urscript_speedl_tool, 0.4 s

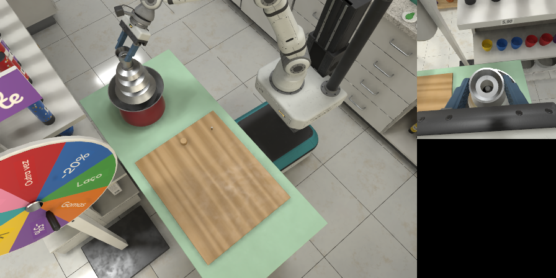R -304 898 766, -55 74 -40, -59 0 81, 56. Base. Camera 1274, 0 90 43, 100 0 0

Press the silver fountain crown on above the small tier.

speedl(in_tool([-0.022, 0.001, 0.028, 0.00, 0.00, 0.00]), a=5)
rq_move(153)
set_base([0.000, 0.000, 0.000])
